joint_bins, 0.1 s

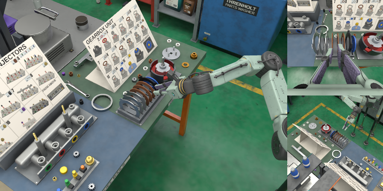R joints 61 99 -70 124 63 -81 -112, 785 13 155, 76 -2 -64, -3 -100 0, 14. Torso joints 608. Base. Camera 378 768 1143, 35 -54 -77, -85 -53 -1

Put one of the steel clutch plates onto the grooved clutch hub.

128 128 128 128 128 128 128 29 128 128 128 128
